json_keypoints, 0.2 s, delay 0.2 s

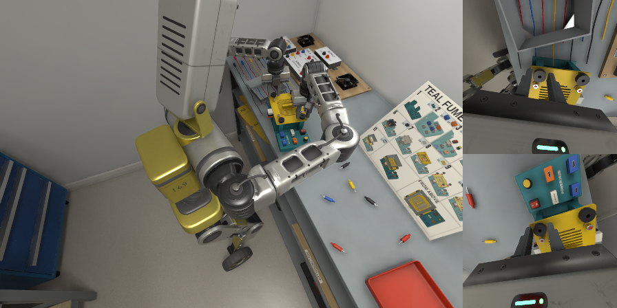R 486 18 955, 0 0 -100, -87 49 0, 30. L 468 194 955, 0 0 -100, 87 -50 0, 30. Base. Camera -21 -414 1640, 20 52 -83, 86 -49 -10
{"right": {"points": [485.9, 18.0, 1074.5, 508.0, 5.5, 954.6, 464.8, 30.0, 954.4]}, "left": {"points": [467.9, 194.4, 1075.1, 489.8, 182.0, 955.1, 446.3, 206.7, 955.0]}, "base": [0.0, 0.0, 0.000]}

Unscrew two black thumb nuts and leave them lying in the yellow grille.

{"right": {"points": [486.4, 18.4, 1074.5, 491.1, -6.6, 954.6, 481.7, 42.2, 954.4]}, "left": {"points": [468.3, 194.4, 1075.0, 472.9, 169.7, 955.0, 463.6, 218.8, 955.0]}, "base": [-0.2, 0.0, 0.000]}
